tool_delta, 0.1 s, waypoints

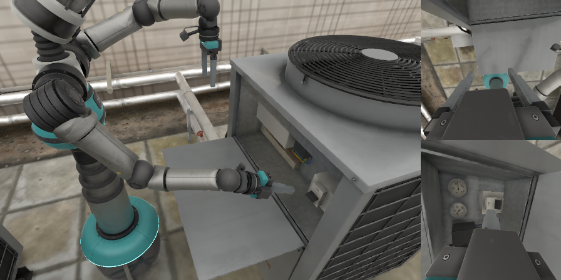R 259 615 503, 90 40 17, -38 92 -13, 0. L -4 379 823, 0 100 0, 33 0 -95, 80. Camera 1422, 0 63 78, 100 -1 0

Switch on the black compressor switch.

R483468540500505500501 L500500500500500500500
